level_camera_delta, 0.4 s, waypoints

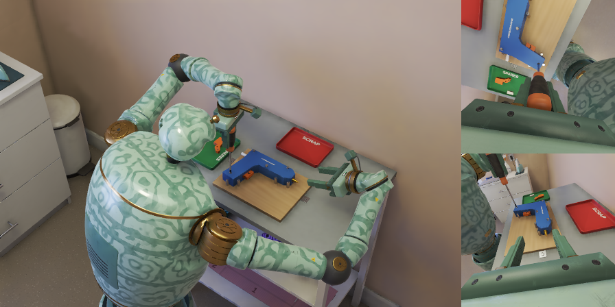R 263 1395 1313, -74 41 54, 59 1 80, 56. L -10 1317 1394, 0 100 0, -48 0 -88, 29. Base. Camera 1514, 0 70 71, 100 0 0

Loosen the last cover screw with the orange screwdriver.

R500500500500500500500 L501497501500499500471 B500500500
